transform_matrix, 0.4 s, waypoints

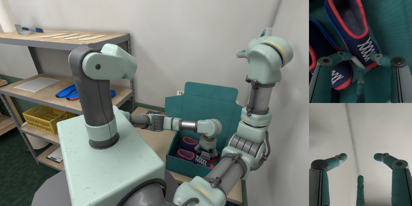R 634 10 667, 84 53 -11, -37 70 61, 75, tips 0 -45 147, 39 23 146, -39 23 146. L 588 104 80, 25 18 -95, 78 55 31, 52, tips 0 34 145, 29 -16 145, -31 -16 145. Base. Camera -27 -305 800, 46 73 -51, 84 -54 -1
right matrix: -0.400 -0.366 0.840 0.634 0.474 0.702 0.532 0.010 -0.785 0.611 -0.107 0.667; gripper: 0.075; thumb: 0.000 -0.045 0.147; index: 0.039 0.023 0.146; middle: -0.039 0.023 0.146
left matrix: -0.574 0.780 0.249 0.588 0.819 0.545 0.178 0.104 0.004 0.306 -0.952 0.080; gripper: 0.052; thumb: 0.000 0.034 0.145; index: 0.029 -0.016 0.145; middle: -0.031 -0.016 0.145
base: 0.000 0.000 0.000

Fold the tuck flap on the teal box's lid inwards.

right matrix: -0.399 -0.367 0.840 0.633 0.474 0.702 0.532 0.010 -0.785 0.610 -0.106 0.668
left matrix: -0.573 0.780 0.251 0.588 0.819 0.545 0.177 0.105 0.001 0.307 -0.952 0.071; gripper: 0.058; thumb: 0.000 0.037 0.147; index: 0.032 -0.018 0.146; middle: -0.032 -0.018 0.147
